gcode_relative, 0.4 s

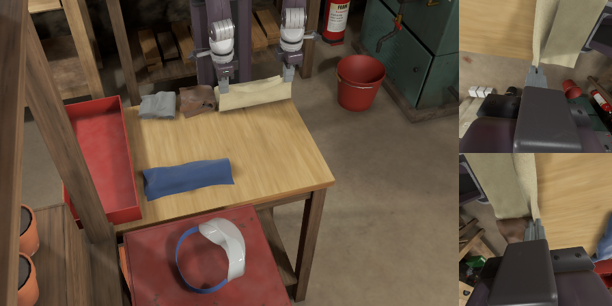R 426 -123 899, -3 0 -100, 100 -1 -3, 2. L 427 91 899, -3 0 -100, -100 0 3, 2. Base. Camera 1576 -361 1874, -66 14 -74, 24 97 -3

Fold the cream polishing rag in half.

T1 G91 G1 X-22.2 Y0.1 Z-15.7 A0.0 B0.1 C0.7 S1.6
T2 G91 G1 X-22.8 Y1.3 Z-15.5 A0.0 B0.0 C0.0 S1.4
